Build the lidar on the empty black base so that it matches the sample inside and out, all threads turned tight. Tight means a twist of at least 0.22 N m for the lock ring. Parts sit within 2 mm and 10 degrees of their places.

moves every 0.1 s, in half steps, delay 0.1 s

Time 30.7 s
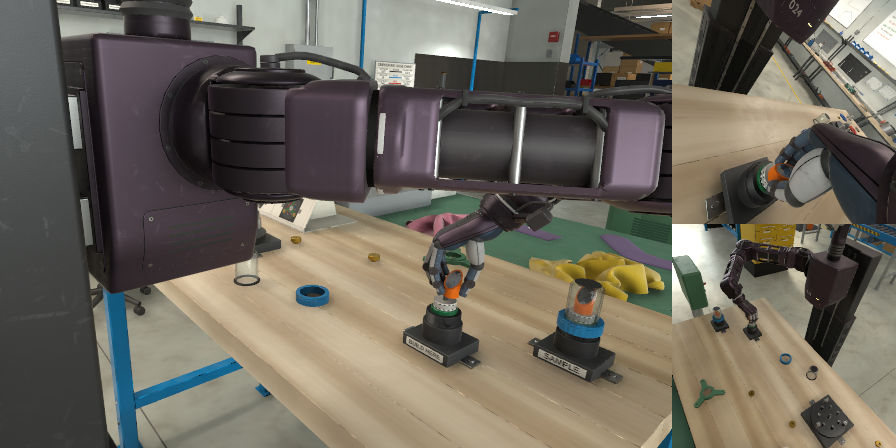C517 R543570407499600500404499527017t513524605i518554605m503553605r490549602l477550591e562512341

R496496499
R496490501
R493488502
R493490502
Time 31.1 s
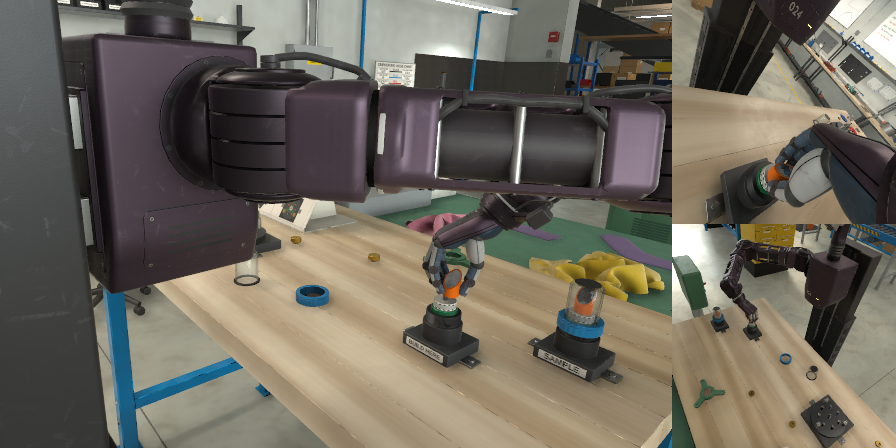C517 R542569407499600499404499527018t513524604i518554605m503554605r490549602l477550591e562511341

R493492502
R495494503
R495498503
hold
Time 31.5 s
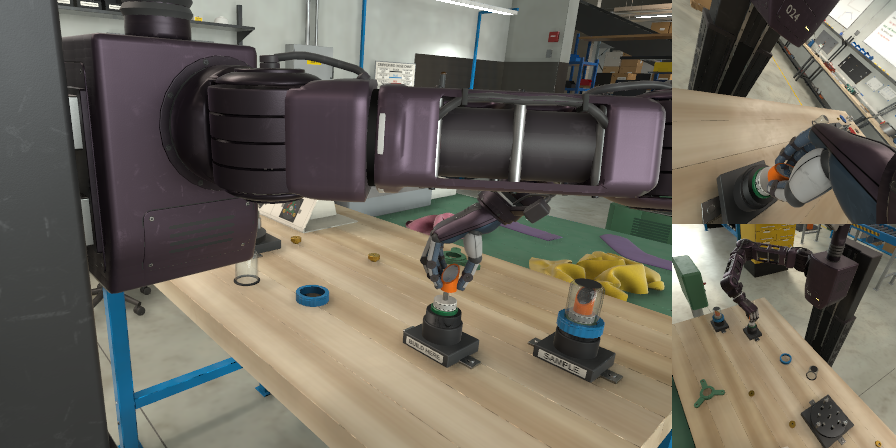C517 R542567408499600499404499527018t513524604i518554605m503554605r490549602l477550591e562511341

hold
hold
R498500501496500499500
R497502503492502498500
R497504503490502499500
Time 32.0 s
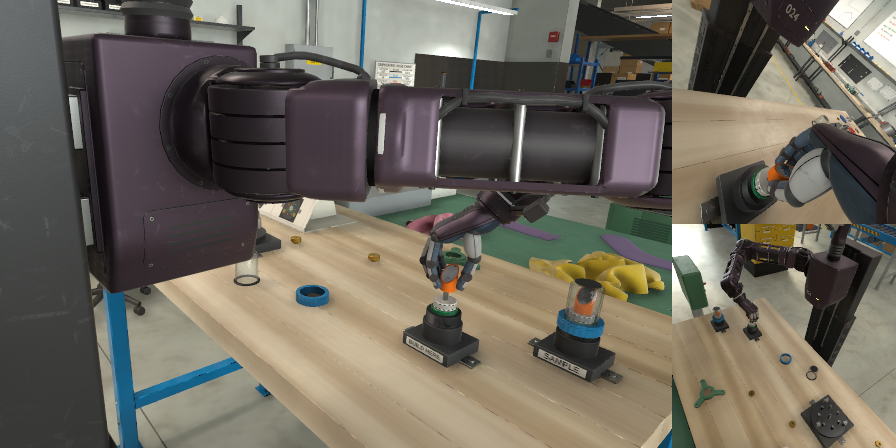C517 R541568408499600498404500527018t513524604i518554605m503554605r490549602l477550591e562511342

R497504503490502499500
R497506503
R499508502496500499500
R498510499
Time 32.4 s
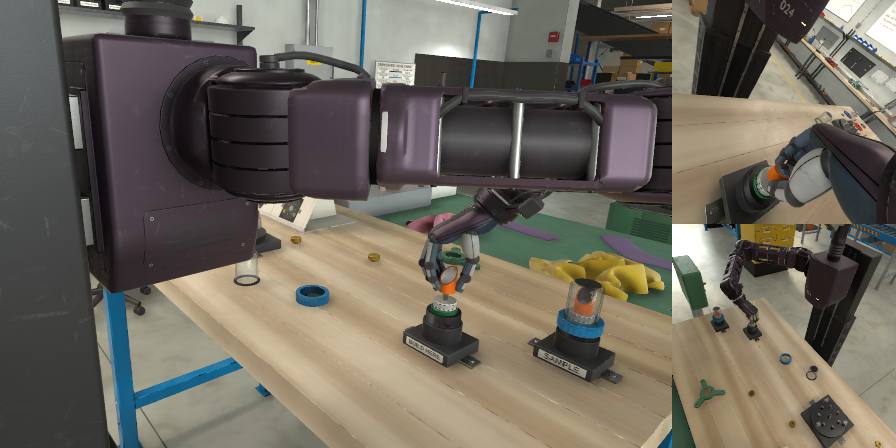C517 R541569408500600492404502528018t513524604i518554605m503554605r490549602l477550591e562511345

R498508501498500499500
hold
hold
hold
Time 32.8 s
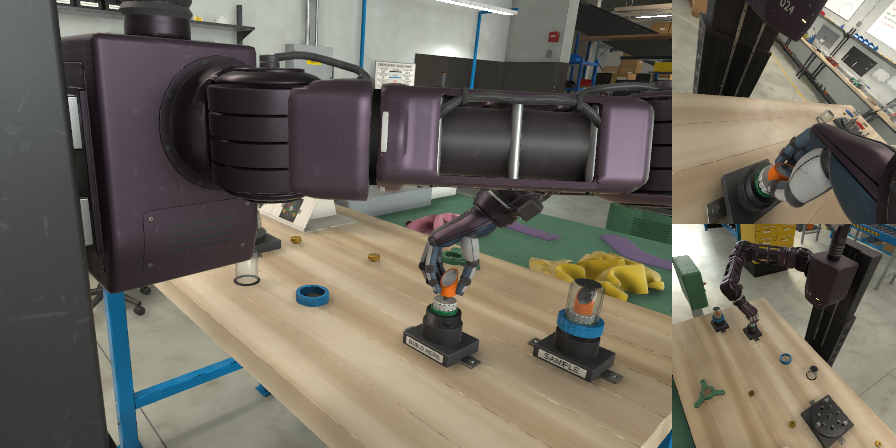C517 R542570408500600491404502528017t513524604i518554605m503553605r490549602l477550591e562511345

R498502501
R497502503
hold
R496504501
R494504498
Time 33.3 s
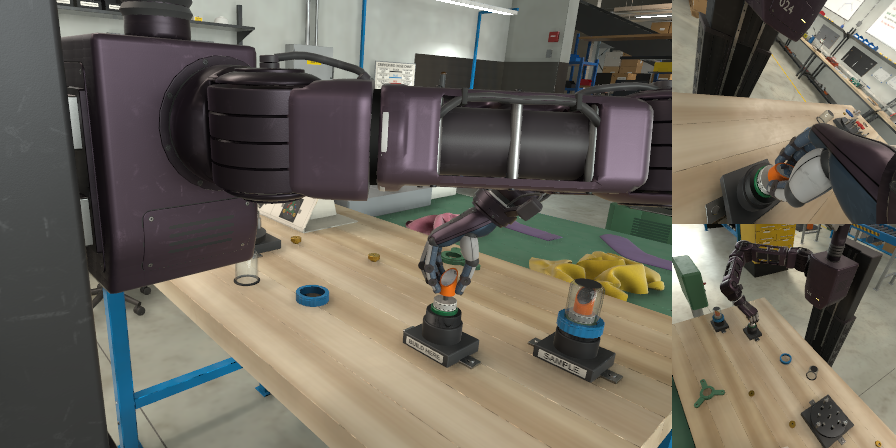C517 R541570409500600491404502528018t513524604i518554605m503554605r490549602l477550591e562511345

R497502497
R499498498
R499498498
R501498498
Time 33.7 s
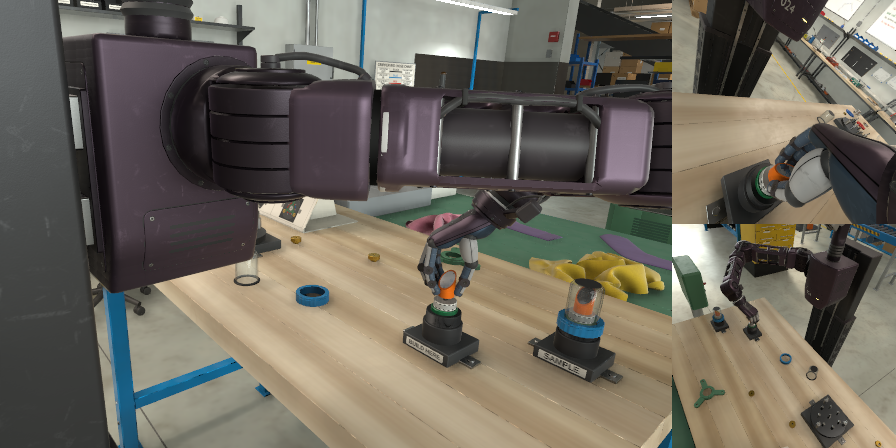C517 R541570408500600491404502528018t512524604i518554605m503554605r490549602l477550591e562511345

R502498499
R502498501
R501500502t503510497
R499500504
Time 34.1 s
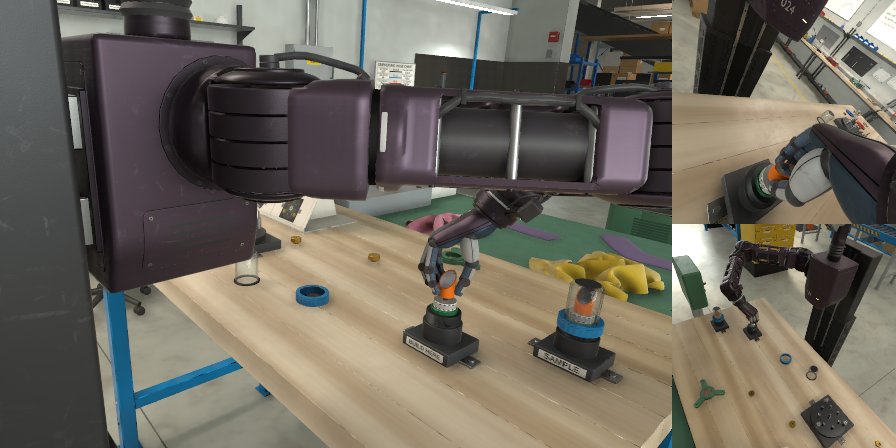C517 R542570408500600491404502528018t512525604i518555606m503555605r490549602l477550591e562511345

R498500501
R496500499
hold
R498500499
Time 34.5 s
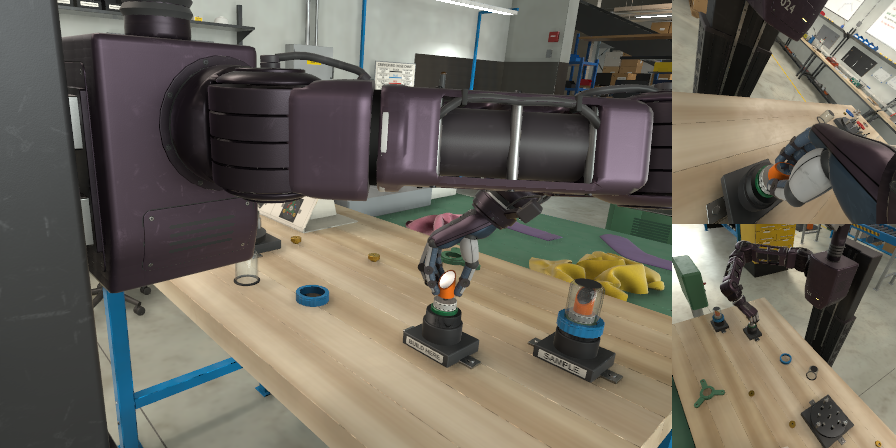C517 R541570408500600491404502528017t514525604i518555606m503555605r490549602l477550591e562511345

hold
hold
R498504501
R498508501e501496502
R498510501
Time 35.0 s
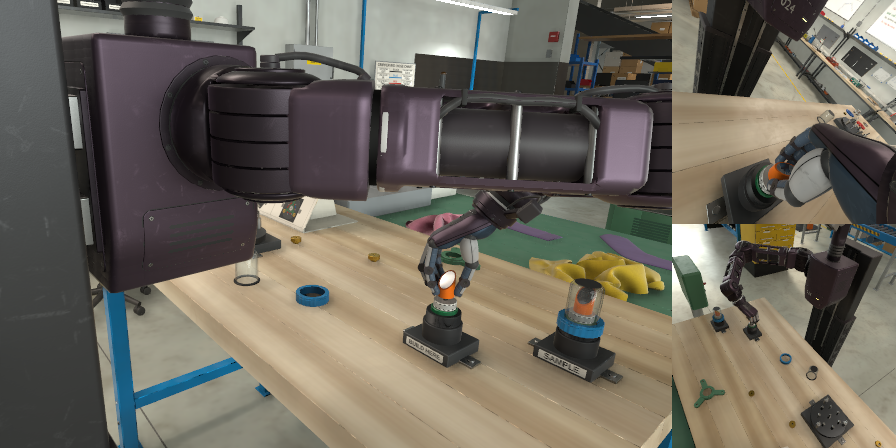C517 R541571409500600491404502528017t514525604i518555606m503554605r490549602l477550591e562511345

R496506501t500510497i499491498
R496504499
hold
hold
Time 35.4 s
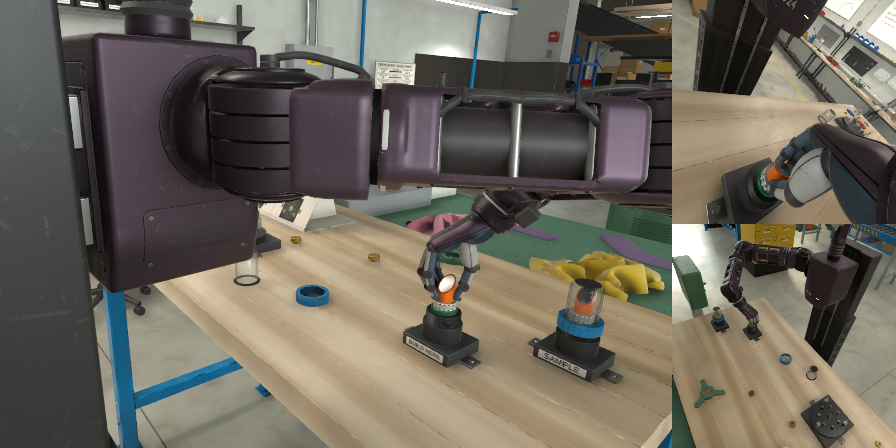C517 R541572408500600491404502528017t513524604i518554606m503554605r490549602l477550591e562511345

hold
hold
R498500501t500506499i500496499m501498500
R498498501t500501500i500499500m500499500
Rt500498500i500502500m500502500r500502500l500502500
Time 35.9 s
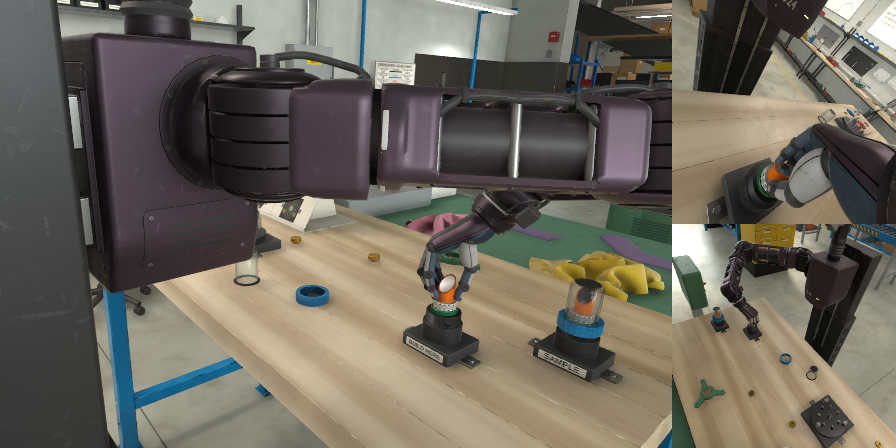C517 R541572409500600491404502528019t513523605i518554606m503554605r490549602l477550591e562511346

Rt500496500i500504500m500504500r500505500l500504500
Rt500493500i500510500m500509500r500509500l499512500
Ri500508500m500507500r500513500l499513500
Ri500504499l500510500
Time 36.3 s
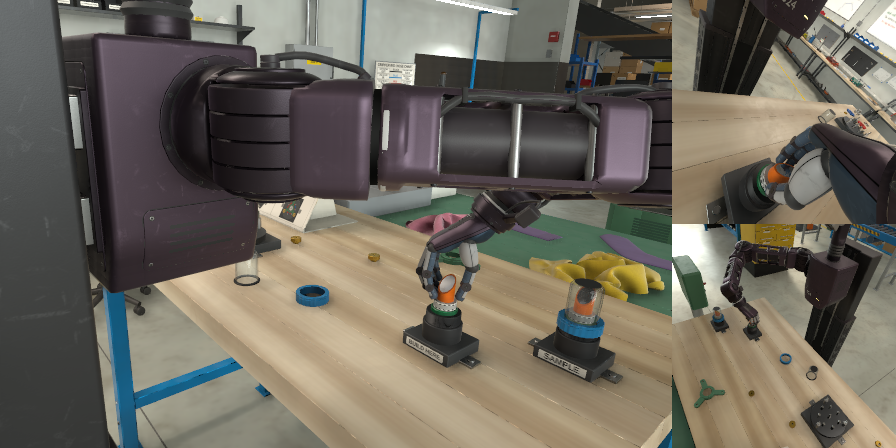C517 R541572409500600491404502528033t513517605i518563606m503562605r490557602l476560592e562511346

Rt500501500i500499499m500499500r500504500l501503500
R498486501t500490500i500510500m500510500r500512500l501511500
R498468501t500485500i500515500m500515500r500514500l501513499
R493446504504504499500i500513500r500513500
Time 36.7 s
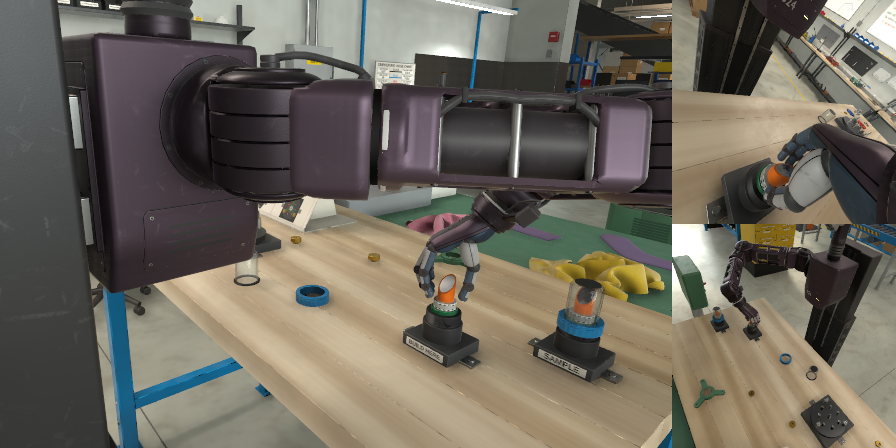C517 R541569409500600491404502528050t513509605i518571606m503570605r489571603l477573592e562510345

R485432510508510500500
R465442524518526501500l500501500
R440470540530542504500e496490462
R419492553538554504500l500501500
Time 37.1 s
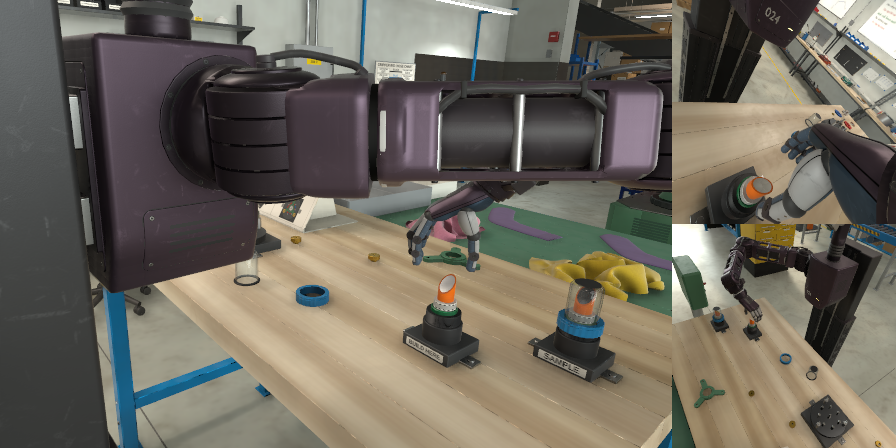C517 R535559414499600504410497544064t513501605i518577605m503577605r489577603l477577591e561506340

R412502557541560503500
R418504552536556504500
R428504543528542505500l500501500
R437506535519534505500
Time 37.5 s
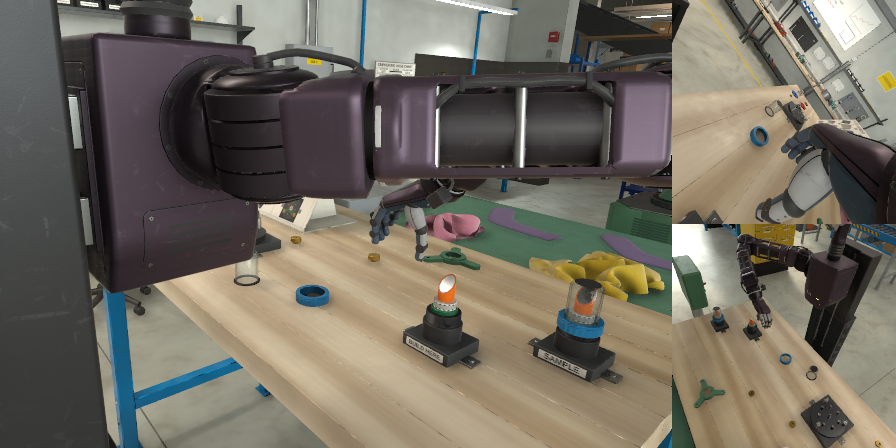C517 R520559425503596527432483571064t513501605i518577605m503577605r489577603l477578591e561505340

R437508535515532504500
R427510547514542508500
R415512560513554512500
R407512568508562523500
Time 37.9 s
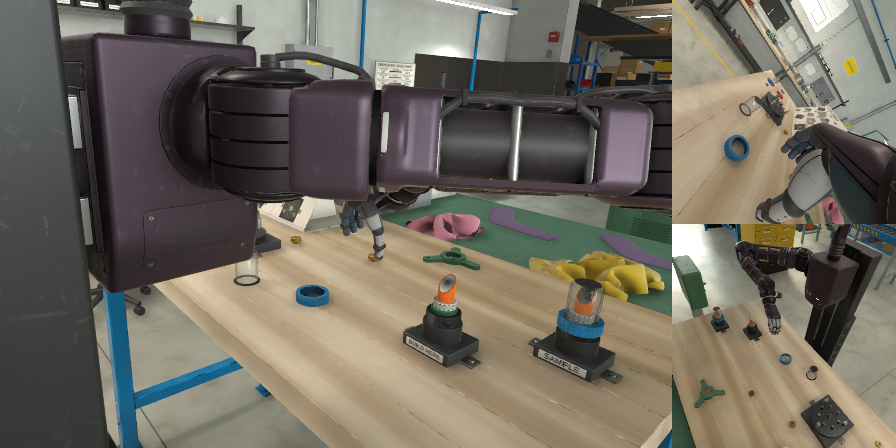C517 R506561434507594533456473586064t513501605i518577605m503577605r489577603l477578591e561522353

R405512570501560533500
R412514565495556542500e436590624
R418518559491550547500e438552608
R423520554488546553500e448522592
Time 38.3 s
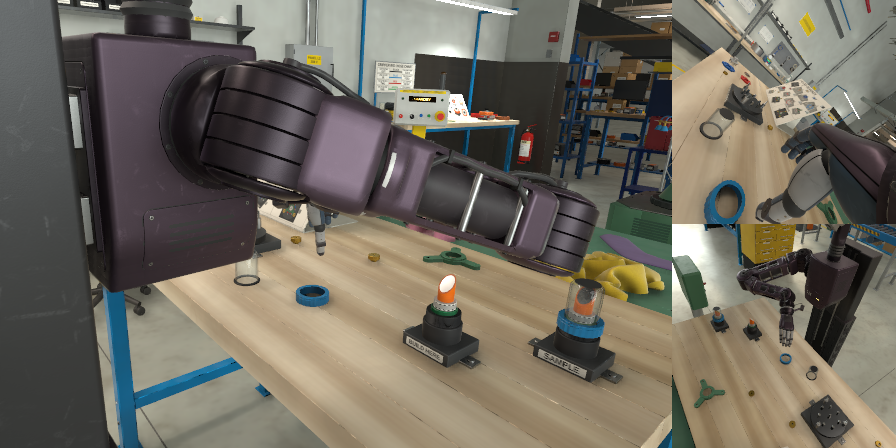C517 R490564446496595531496469595064t513501605i518577605m503577605r489577603l477578591e550540379

R428522551485540554500e456504577
R438522547485536554500e462496562
R445524541488532551500e468504543
R454524531490528545500e469522525
